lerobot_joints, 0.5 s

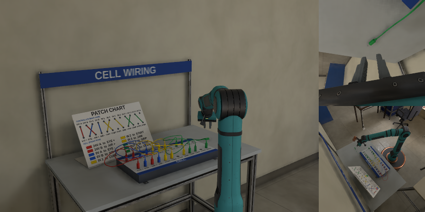R joints 35 -2 109 -12 39 21, 609 -425 114, 38 -43 -82, 75 66 0, 23. Camera -680 878 694, 79 -57 -24, -59 -81 -2
{"j1.pos": 35.3, "j2.pos": -1.6, "j3.pos": 108.6, "j4.pos": -12.1, "j5.pos": 39.2, "j6.pos": 20.7, "grip.pos": 21}

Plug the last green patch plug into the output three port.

{"j1.pos": 28.7, "j2.pos": 3.9, "j3.pos": 107.4, "j4.pos": -41.1, "j5.pos": 46.6, "j6.pos": 69.7, "grip.pos": 21}
